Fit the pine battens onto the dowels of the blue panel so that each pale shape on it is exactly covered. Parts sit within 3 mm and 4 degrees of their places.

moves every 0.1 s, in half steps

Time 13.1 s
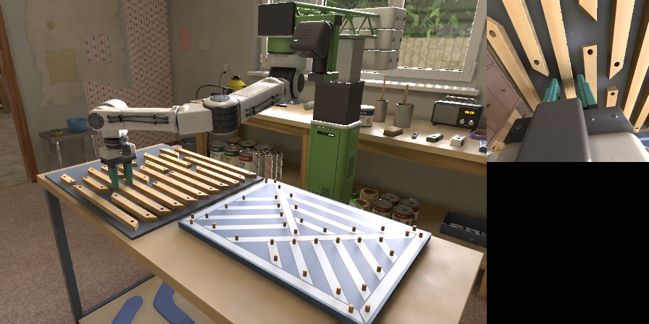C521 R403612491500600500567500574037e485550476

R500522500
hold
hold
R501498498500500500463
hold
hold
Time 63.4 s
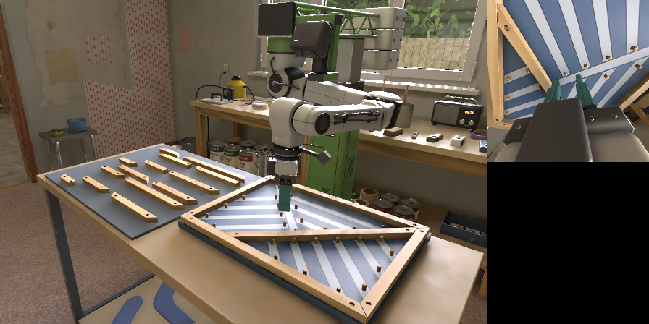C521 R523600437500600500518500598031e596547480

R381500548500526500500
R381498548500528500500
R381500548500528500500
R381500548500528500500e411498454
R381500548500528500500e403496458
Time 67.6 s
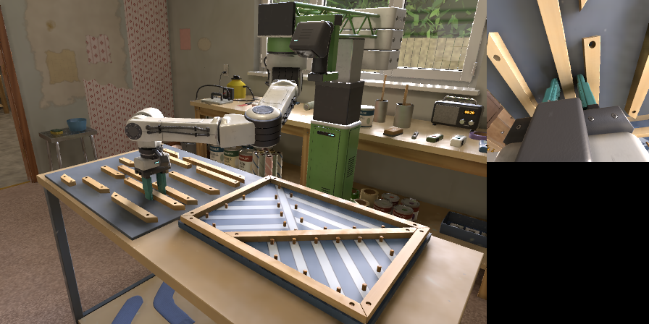C521 R433615480500600500567500574036e513555464

hold
hold
hold
hold
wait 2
R500480500
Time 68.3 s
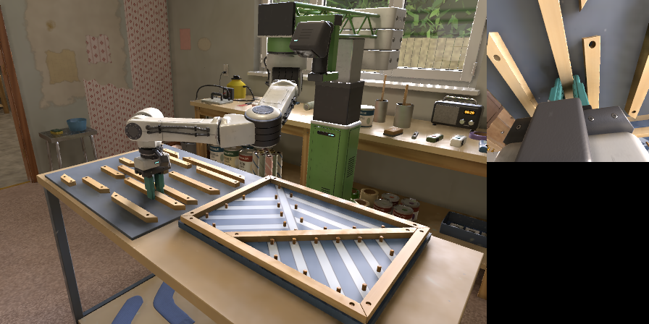C521 R433615480500600500567500574021e513555464

R503458500
R520436498500492500500
R543430494500480500500
R578446489500456500500e578478480
R608472484500434500500e606496483
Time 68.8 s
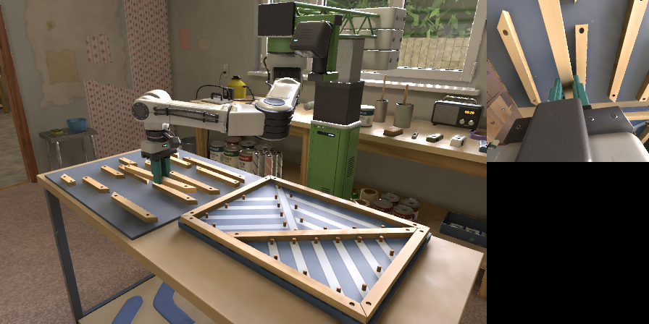C521 R439602479500600500559500581021e522549460

R621492484501418498500e621510490
R618498484503410500500
R612500485501408498500
R608500487501406498500
R604500486501406498500e607490517
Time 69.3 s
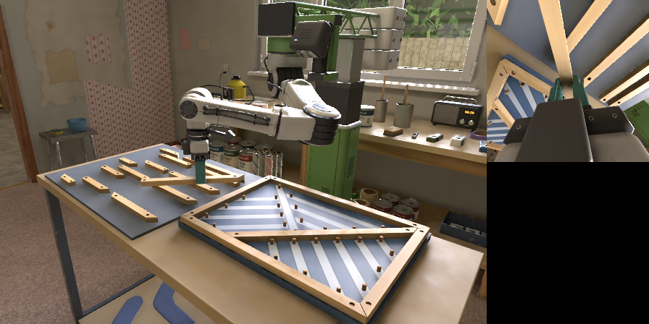C521 R472600474500600500477500597021e552553461

R604500486500406500500e611476522
R604500486500408500500e610488532
R605500484501408498500e610508542
R611500484501408498500e608516554
R616500483500410500500e611514566
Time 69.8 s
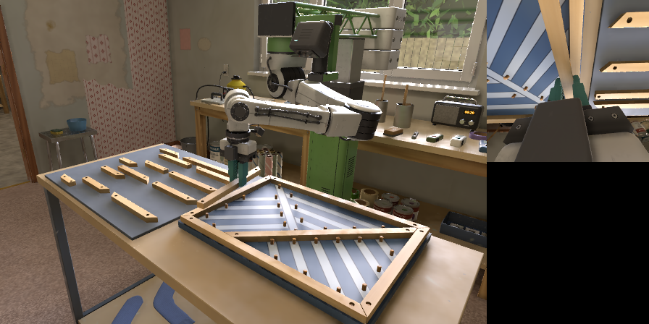C521 R497600471500600500416500554021e582552471

R621500484500418500500e613498576
R618504484501430498500e605474577
R602510488501454498500e586476572
R581518488500476500500e564494564
R549526493500490500500
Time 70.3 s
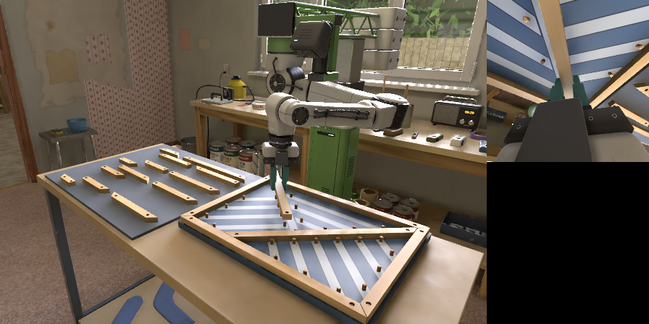C521 R528603467500600500400500496021e607550490

R524526496
R508518499
hold
hold
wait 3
R497498500
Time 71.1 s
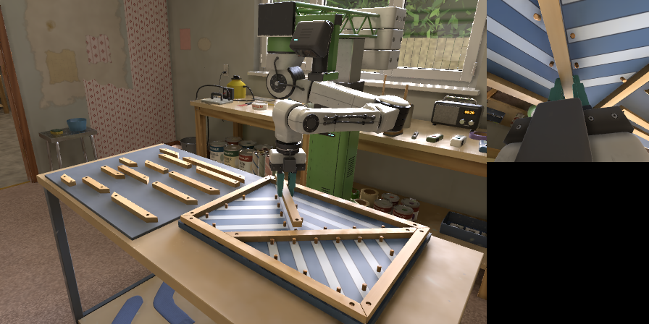C521 R531607466500600500400500494021e609552493

hold
hold
hold
R500502500
R500506500
R500508500
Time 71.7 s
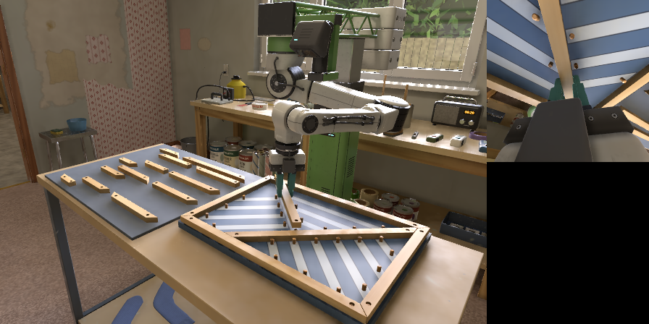C521 R531607466500600500400500495021e608552493

R500510500
R500512503
R500512503
R500512500
R500516500
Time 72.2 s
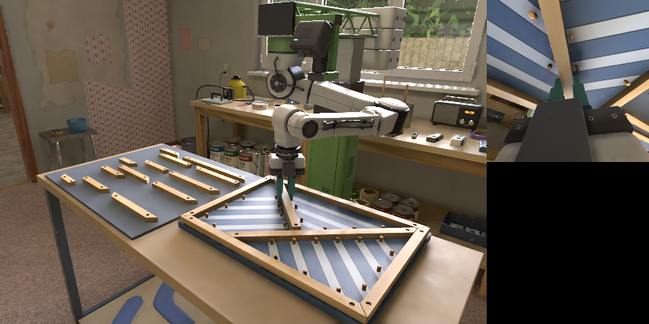C521 R531610466500600500400500495021e608554493

R500514500
R500510500
R500506500
hold
hold
R500502500500500500510
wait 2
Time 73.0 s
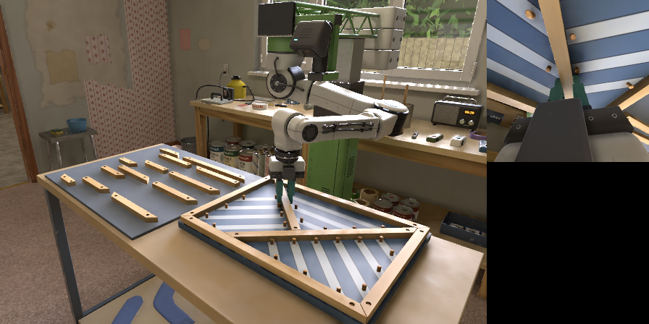C521 R531612466500600500400500495021e608556494

hold
hold
hold
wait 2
R500478500
R496458505500504500500
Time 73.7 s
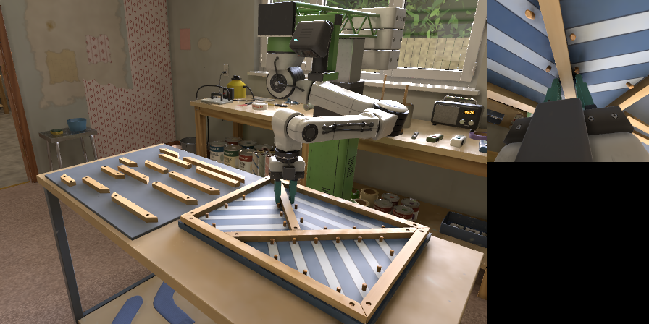C521 R531611466500600500400500495031e608555494

R478444521500524500500
R456442539500550500500e475460462
R440460555500574500500e462466451
R434484563500588500500e450482447
R434498563500594500500
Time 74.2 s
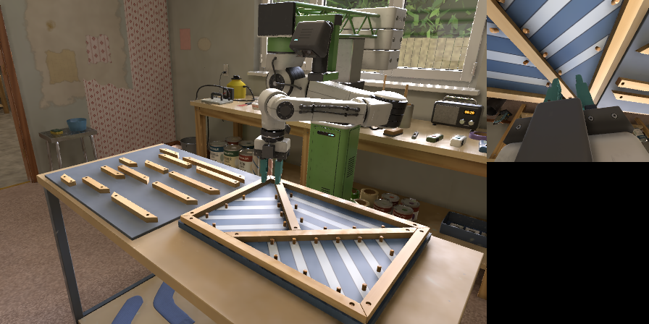C521 R519600477500600500410500543031e601548484

R440500559500596500500e439512451
R444498557500598500500
R446498557502598501500
R448500558502596501500
R447500560500596500500
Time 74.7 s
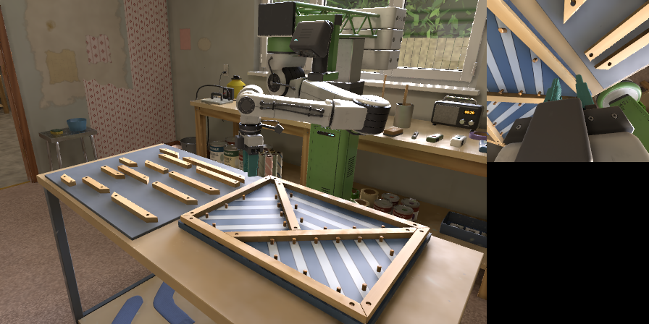C521 R506600491500600500468500595031e584549471

R446500564500598500500
R445500566500596500500e400488455
R445500569502586501500
R447498565500574500500
R459498554500554500500
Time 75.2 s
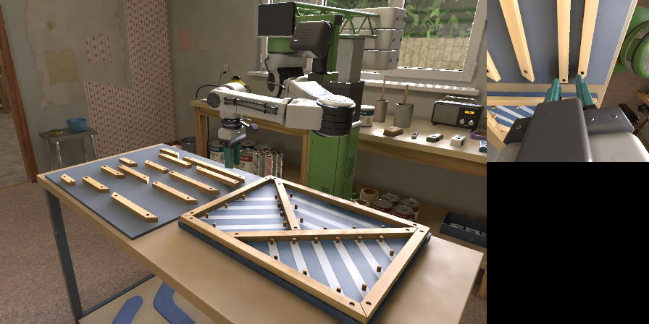C521 R490600509500600500555500584031e556547461

R470500537502532501500
R485500519502514501500
hold
hold
hold
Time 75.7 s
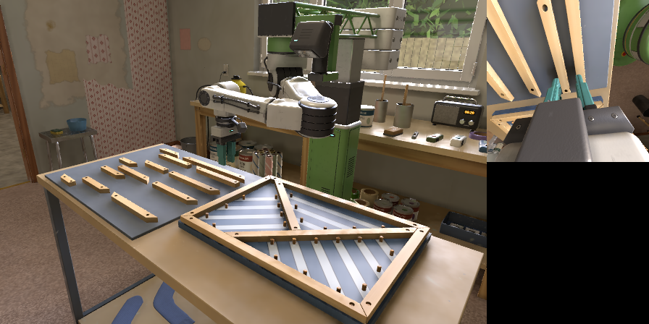C521 R486600514500600500567500574031e547547459

R492502514500500500505
R482506532
R469512552
R460514565
R453520575
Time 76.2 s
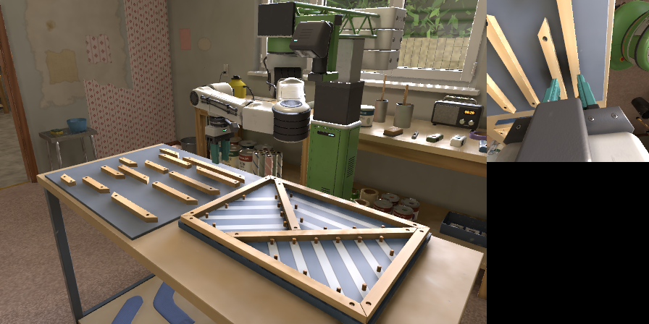C521 R479603526500600500567500574036e531550460

R453526575
R464540561e412526524
R479548539
R489544520
R495534506
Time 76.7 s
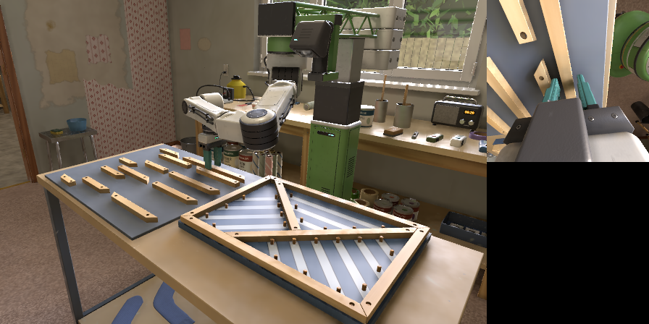C521 R472613537500600500567500574036e511557465

R500518500
R501506498
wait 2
R500498500500500500464
hold
R500500500
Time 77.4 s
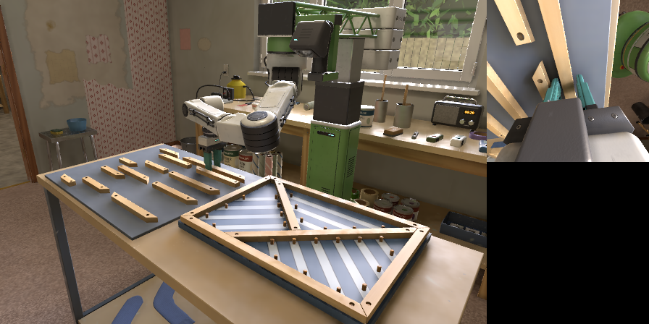C521 R472615537500600500567500574033e512559465

hold
hold
hold
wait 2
R500478500
R501456496500498500500
